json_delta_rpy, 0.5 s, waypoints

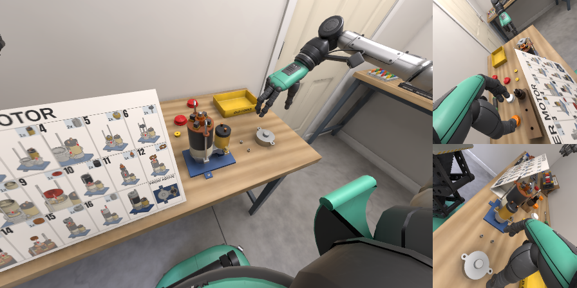R 429 -381 153, 0 1 -100, 0 100 1, 96, tips 15 -9 124, 24 102 126, 6 102 125, -10 40 66, -21 39 60. L 495 212 337, 1 0 -100, -18 98 0, 41, tips 15 -19 124, 24 -75 126, 6 -75 126, -10 -40 66, -21 -39 59. Base. Camera 136 -33 422, 60 -30 -74, -39 -92 5

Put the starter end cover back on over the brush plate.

{"right": {"position": {"x": -1.7, "y": -8.7, "z": -130.0}, "rotation": {"roll": 0.1, "pitch": 0.2, "yaw": -0.3}, "thumb": {"thumb_x": 0.0, "thumb_y": 0.0, "thumb_z": 0.4}, "index": {"index_x": -0.1, "index_y": 0.0, "index_z": 0.0}, "middle": {"middle_x": -0.1, "middle_y": -0.3, "middle_z": -0.2}, "little": {"little_x": 0.2, "little_y": 0.0, "little_z": 0.1}}, "left": {"position": {"x": 0.2, "y": 0.2, "z": -0.1}, "thumb": {"thumb_x": 0.0, "thumb_y": 0.2, "thumb_z": 0.0}, "index": {"index_x": -0.1, "index_y": -0.2, "index_z": 0.0}, "middle": {"middle_x": 0.0, "middle_y": -0.3, "middle_z": -0.1}, "ring": {"ring_x": -0.1, "ring_y": -0.2, "ring_z": 0.1}, "little": {"little_x": -0.5, "little_y": -0.3, "little_z": -0.4}}, "base": {"forward": -0.1, "left": -0.1, "turn_left": 0.0}}
